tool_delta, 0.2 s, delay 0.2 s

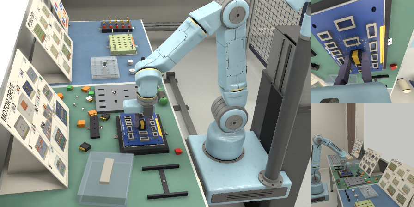R -5 799 1111, -2 100 1, 99 2 16, 25. Base. Camera 852, 2 54 84, 100 -4 0

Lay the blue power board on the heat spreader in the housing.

R499502503501501500475
